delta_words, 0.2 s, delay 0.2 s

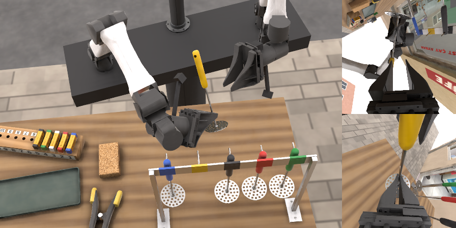R 43 1038 687, 82 54 19, 52 -58 -63, 4. L 92 982 745, -83 -12 -54, 55 -34 -77, 32. Camera 1228, -6 83 56, 100 8 0

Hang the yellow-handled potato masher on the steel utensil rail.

R left 29 up 2 near 2 tipaway 15 tipright 6 close 4 L left 60 down 4 near 26 tipnear 2 cw 6 tipright 2
